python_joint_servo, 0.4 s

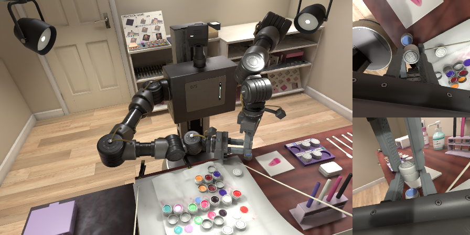R joints 81 40 -96 127 11 -24 -102, 517 14 61, 46 89 0, 89 -46 -2, 30. L joints 142 -7 -132 86 -43 55 -129, 517 13 89, 0 0 -100, 70 -71 0, 30. Torso joints 397. Base. Camera 1029 -355 623, -81 17 -57, 26 96 -8
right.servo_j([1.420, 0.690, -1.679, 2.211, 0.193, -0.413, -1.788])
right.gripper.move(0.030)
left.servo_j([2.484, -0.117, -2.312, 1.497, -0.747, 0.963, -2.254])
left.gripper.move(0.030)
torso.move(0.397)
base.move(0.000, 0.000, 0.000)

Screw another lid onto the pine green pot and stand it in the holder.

right.servo_j([1.423, 0.694, -1.681, 2.205, 0.189, -0.388, -1.782])
right.gripper.move(0.044)
left.servo_j([2.486, -0.117, -2.315, 1.498, -0.743, 0.964, -2.266])
left.gripper.move(0.001)
